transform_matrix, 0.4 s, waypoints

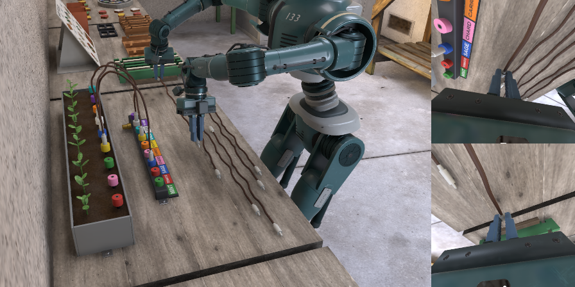R 420 -457 76, 2 -25 -97, 99 -14 5, 11. L 414 66 77, 8 27 -96, -96 -22 -14, 11. Base. Camera 729 1196 744, -27 -82 -51, -95 31 0
right matrix: 0.147 0.989 0.016 0.420 0.957 -0.138 -0.254 -0.457 -0.249 0.053 -0.967 0.076; gripper: 0.011
left matrix: 0.251 -0.965 0.081 0.414 -0.937 -0.221 0.272 0.066 -0.245 -0.145 -0.959 0.077; gripper: 0.011
base: 0.000 0.000 0.000

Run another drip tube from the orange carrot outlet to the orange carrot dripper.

right matrix: 0.227 0.966 0.124 0.447 0.962 -0.242 0.127 -0.430 0.153 0.090 -0.984 0.096; gripper: 0.000
left matrix: 0.414 -0.866 0.281 0.441 -0.894 -0.444 -0.051 0.054 0.169 -0.231 -0.958 0.081; gripper: 0.000
